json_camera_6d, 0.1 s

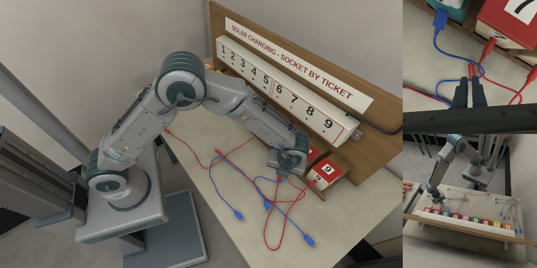R 289 139 759, 16 48 86, 91 26 -31, 7. Base. Camera 784, -10 -59 -80
{"arm": {"position": [0.289, 0.139, 0.759], "rotation": [0.374, -0.836, 0.401, 0.914, 0.259, -0.312], "gripper": 0.007}, "base": [0.000, 0.000, 0.000]}

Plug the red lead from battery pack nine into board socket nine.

{"arm": {"position": [0.290, 0.152, 0.776], "rotation": [0.358, -0.849, 0.390, 0.920, 0.249, -0.302], "gripper": 0.008}, "base": [0.000, 0.000, 0.000]}
